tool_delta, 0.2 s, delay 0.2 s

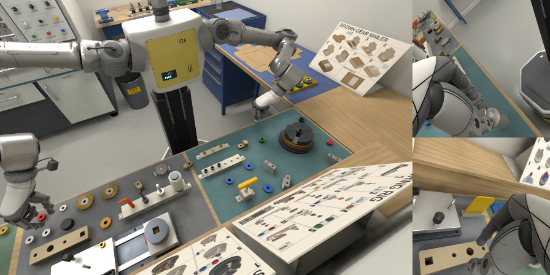R -530 563 195, 1 100 0, -28 0 -96, 10, tips 16 33 135, 17 71 136, 7 47 81, -11 43 71. L 221 644 691, 0 100 0, 96 0 27, 1, tips 16 -38 134, 17 -63 135, 7 -48 72, -11 -44 63. Camera 732, -5 75 66, 100 6 0

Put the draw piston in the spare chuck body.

R500500500500500500501t500500500i500500500m500500500r500500500 L448553442500500479499t502489497i501510497m500500496r500497497
